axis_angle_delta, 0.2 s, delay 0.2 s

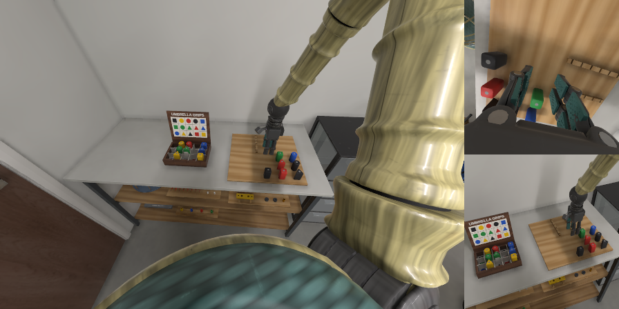R 582 -442 110, 1 1 -100, 88 -47 1, 44. Base. Head -24 46. Camera 124 -33 662, 64 -28 -72, -41 -91 0

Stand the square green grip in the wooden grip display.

position: -2.6 -6.3 -0.5; rotation: -0.32 0.95 0.00 0.7
